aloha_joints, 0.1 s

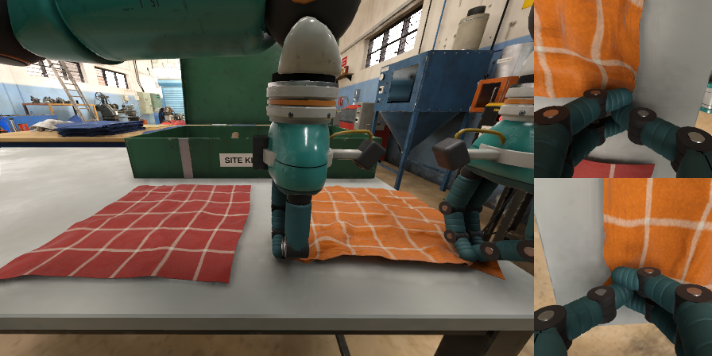R joints 84 86 -66 139 80 -79 75, 364 -244 16, 3 0 -100, 100 1 3, 0, tips 0 0 140, 12 -1 142, -12 7 146. L joints 106 33 -77 115 -100 90 -75, 370 -25 15, 3 2 -100, -100 -1 -3, 0, tips 0 0 141, 12 -1 143, -12 -2 144. Torso joints 369. Base. Head 0 20. Camera 186 0 172, 94 0 -34, 0 -100 0
[1.856, 0.574, -1.344, 2.000, -1.752, 1.576, -1.305, 0.00, 0.000, 0.000, 0.141, 0.012, -0.001, 0.143, -0.012, -0.002, 0.144, 1.475, 1.508, -1.150, 2.426, 1.398, -1.378, 1.303, 0.00, 0.000, 0.000, 0.140, 0.012, -0.001, 0.142, -0.012, 0.007, 0.146, 0.369, 0.000, 0.000, 0.000, 0.000, 0.348]

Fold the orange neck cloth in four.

[1.862, 0.577, -1.338, 2.000, -1.743, 1.581, -1.307, 0.00, 0.000, -0.018, 0.129, 0.012, 0.014, 0.135, -0.012, 0.013, 0.135, 1.480, 1.512, -1.145, 2.428, 1.409, -1.382, 1.301, 0.00, 0.000, 0.017, 0.129, 0.012, -0.014, 0.135, -0.012, -0.015, 0.134, 0.369, 0.000, 0.000, 0.000, 0.002, 0.349]
